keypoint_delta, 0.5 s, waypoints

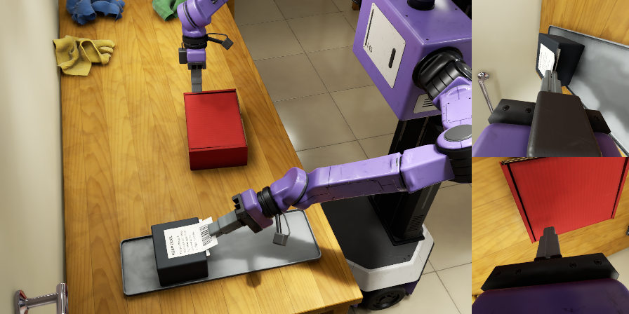R -111 904 1120, -1 97 -26, 13 -26 -96, 0. L -47 929 652, -87 46 -20, 44 89 10, 0. Base. Camera 1028, 0 73 69, 100 0 0

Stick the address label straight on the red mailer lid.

R500500500502499500502499500 L488437498498497501502505502 B500500500
